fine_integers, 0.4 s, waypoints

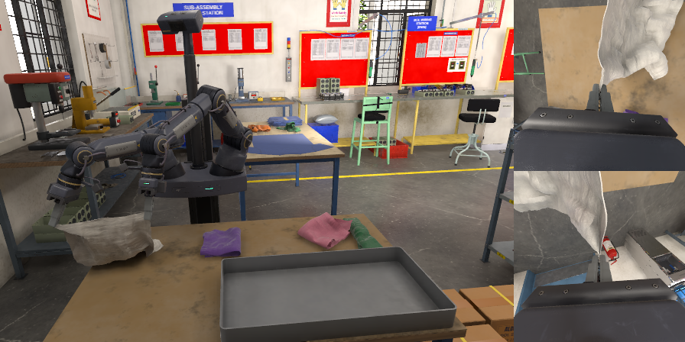R 614 -386 211, 25 -41 -88, 97 4 26, 2. L 612 -105 212, 27 -15 -95, -96 0 -27, 2. Base. Camera 1581 164 665, -95 7 -32, 9 100 -3
61358,-38649,21098,18922,18522,-1525,163,61219,-10484,21185,-21149,21605,-4574,187,0,0,0

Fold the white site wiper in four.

55642,-38765,26819,19221,19040,-2417,0,55508,-10700,26900,-21254,21311,-2162,0,-2,14,-1
